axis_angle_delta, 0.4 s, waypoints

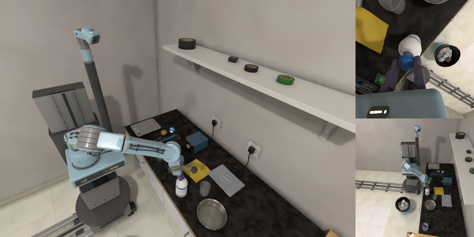R 551 387 167, 16 19 -97, 74 -68 -1, 31. Camera 966 73 919, -67 46 -59, 55 83 2

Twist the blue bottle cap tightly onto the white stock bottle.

position: 0.4 0.5 -0.7; rotation: -0.48 0.52 -0.71 9.6; gripper: 0.0
